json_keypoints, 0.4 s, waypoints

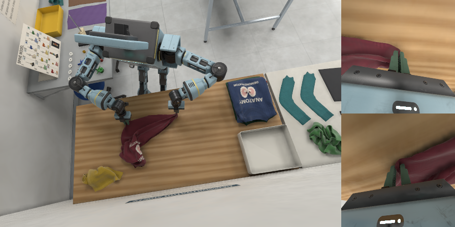R 530 -21 19, 30 5 -95, -20 98 -1, 13. L 377 346 69, 10 2 -99, -17 98 0, 4. Base. Camera 781 495 1270, -30 -15 -94, -22 97 -9
{"right": {"points": [493.7, -27.8, 133.0, 533.2, -37.8, 18.9, 526.6, -5.1, 18.7]}, "left": {"points": [365.6, 343.5, 188.2, 375.4, 357.2, 68.8, 379.5, 334.0, 68.8]}, "base": [0.0, 0.0, 0.000]}

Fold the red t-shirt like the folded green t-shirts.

{"right": {"points": [492.1, -19.0, 129.8, 530.9, -26.6, 15.7, 525.7, -0.7, 15.3]}, "left": {"points": [365.8, 343.3, 188.2, 375.9, 355.3, 68.8, 379.5, 335.6, 68.8]}, "base": [0.0, 0.1, 0.000]}
